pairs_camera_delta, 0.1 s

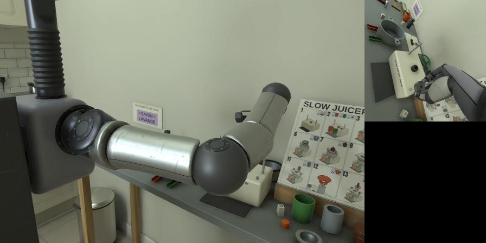R 215 83 760, -1 96 27, 5 -27 96, 12, tips 12 22 104, 13 55 105, 6 38 53, -8 36 47. Base. Camera 1331, 2 -96 -28

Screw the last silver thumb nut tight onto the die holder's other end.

position x=-51 y=-17 z=+55 rotation rx=+0.0 ry=+10.2 rz=+3.5 grip=-12 thumb thumb_x=+1 thumb_y=+10 thumb_z=-3 index index_x=+2 index_y=-11 index_z=-3 middle middle_x=+0 middle_y=+0 middle_z=+0 ring ring_x=+0 ring_y=+0 ring_z=+0 | base forward=+0 left=+0 turn_left=+0.0
